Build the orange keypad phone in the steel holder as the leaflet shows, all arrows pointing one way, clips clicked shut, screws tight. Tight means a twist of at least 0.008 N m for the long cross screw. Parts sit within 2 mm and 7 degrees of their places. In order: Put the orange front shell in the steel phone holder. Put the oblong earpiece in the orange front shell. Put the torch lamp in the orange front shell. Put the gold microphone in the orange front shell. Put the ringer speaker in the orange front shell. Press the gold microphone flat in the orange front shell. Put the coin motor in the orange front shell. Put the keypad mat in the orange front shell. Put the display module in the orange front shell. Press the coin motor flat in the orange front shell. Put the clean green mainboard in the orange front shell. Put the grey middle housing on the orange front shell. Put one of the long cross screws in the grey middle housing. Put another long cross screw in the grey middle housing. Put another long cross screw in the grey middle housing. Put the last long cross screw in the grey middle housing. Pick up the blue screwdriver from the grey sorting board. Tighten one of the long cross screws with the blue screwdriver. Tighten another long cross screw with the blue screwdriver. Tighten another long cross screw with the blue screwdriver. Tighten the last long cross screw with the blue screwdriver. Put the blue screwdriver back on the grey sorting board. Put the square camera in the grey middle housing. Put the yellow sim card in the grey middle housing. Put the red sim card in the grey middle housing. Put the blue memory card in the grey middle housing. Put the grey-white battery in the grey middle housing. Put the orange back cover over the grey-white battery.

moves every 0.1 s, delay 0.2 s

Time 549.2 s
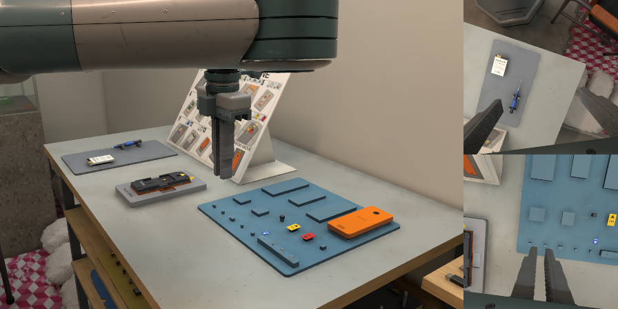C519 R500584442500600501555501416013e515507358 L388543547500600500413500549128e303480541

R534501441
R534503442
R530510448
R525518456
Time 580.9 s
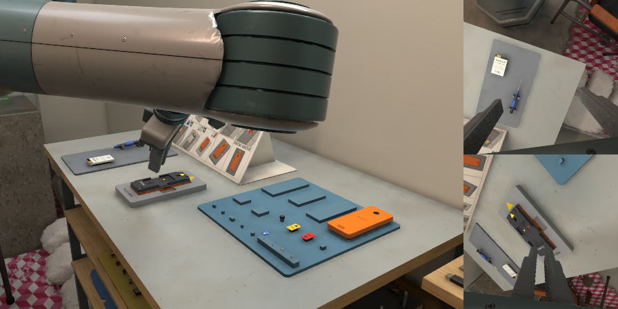C519 R462582457472580553466543416013e510516342 L388544547500600500413500549128e303480541

R506501495487486486500
R506501495486486486500
R507501494485485486500
R507501494484485486500e509494548
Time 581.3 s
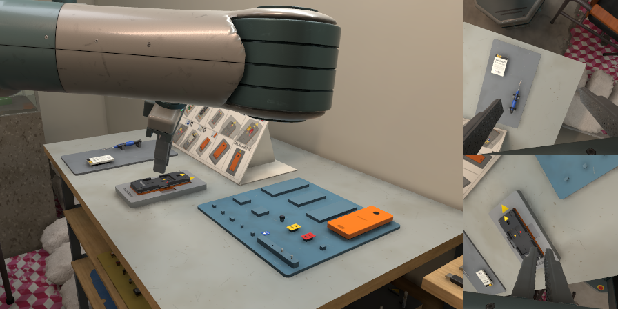C519 R465582455480592533490532406013e514516356 L388544547500600500413500549128e303480541

R507501494483484486500
R507501494482484486500
R509501492482485487500
R514501487487489490500
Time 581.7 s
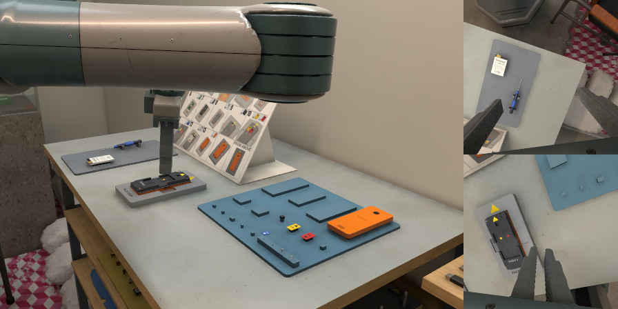C519 R468583453492599512513513402013e516514373 L388544547500600500413500549128e303480541

R522501480493493495500
R530502471498494498500
R538502464500493500500
R543503460501492500500
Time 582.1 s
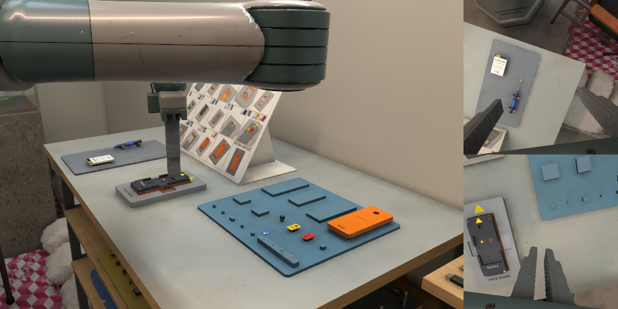C519 R475584448500600500525500403013e516513373 L387544548500600500413500549128e303480541

R546503459500491500500
R547503458500491499500
R547503457500490499500
R547503457500490499500
